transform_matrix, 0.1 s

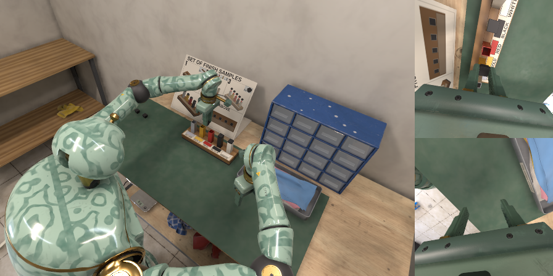R 505 -162 162, -1 0 -100, 100 0 -1, 66. L 598 237 151, -1 0 -100, -93 -37 1, 20. Base. Camera 137 -433 884, 40 57 -72, 85 -53 5
right matrix: 0.004 1.000 -0.005 0.505 1.000 -0.004 0.001 -0.162 0.001 -0.005 -1.000 0.162; gripper: 0.066
left matrix: 0.375 -0.927 -0.005 0.598 -0.927 -0.375 -0.001 0.237 -0.001 0.005 -1.000 0.151; gripper: 0.020
base: 0.000 0.000 0.000

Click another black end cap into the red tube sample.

right matrix: 0.004 1.000 -0.005 0.505 1.000 -0.004 0.002 -0.162 0.002 -0.005 -1.000 0.162
left matrix: 0.376 -0.927 0.000 0.606 -0.927 -0.376 -0.003 0.216 0.003 0.001 -1.000 0.141; gripper: 0.011
